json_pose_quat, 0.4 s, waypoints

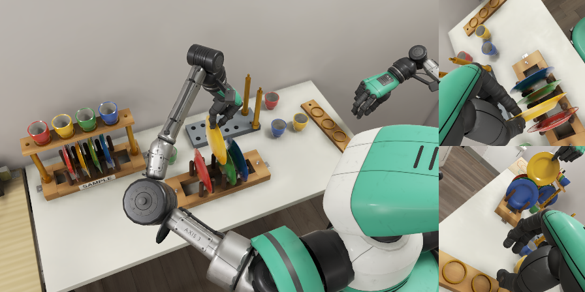R 460 -326 985, -2 34 -94, -9 93 34, 30, tips 15 24 124, 23 69 126, 6 69 125, -10 40 66, -21 39 59. L 482 154 1119, -3 36 -93, -8 93 36, 0, tips 16 -32 124, 17 -48 124, 6 -44 65, -10 -42 58, -22 -41 53. Base. Camera -158 435 1946, 55 -25 -80, -39 -92 2
{"right": {"position": [0.460, -0.326, 0.985], "rotation": [0.005, 0.044, -0.984, -0.175], "gripper": 0.030, "thumb": [0.015, 0.024, 0.124], "index": [0.023, 0.069, 0.126], "middle": [0.006, 0.069, 0.125], "ring": [-0.010, 0.040, 0.066], "little": [-0.021, 0.039, 0.059]}, "left": {"position": [0.482, 0.154, 1.119], "rotation": [0.008, 0.041, -0.982, -0.184], "gripper": 0.000, "thumb": [0.016, -0.032, 0.124], "index": [0.017, -0.048, 0.124], "middle": [0.006, -0.044, 0.065], "ring": [-0.010, -0.042, 0.058], "little": [-0.022, -0.041, 0.053]}, "base": [0.000, 0.000, 0.000]}

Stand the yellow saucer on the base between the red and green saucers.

{"right": {"gripper": 0.029, "thumb": [0.015, 0.025, 0.124], "index": [0.023, 0.069, 0.125], "middle": [0.006, 0.069, 0.126], "little": [-0.022, 0.039, 0.059]}, "left": {"position": [0.482, 0.154, 1.056], "rotation": [0.008, 0.040, -0.981, -0.188], "thumb": [0.017, -0.037, 0.123], "index": [0.018, -0.043, 0.122], "little": [-0.021, -0.041, 0.053]}}
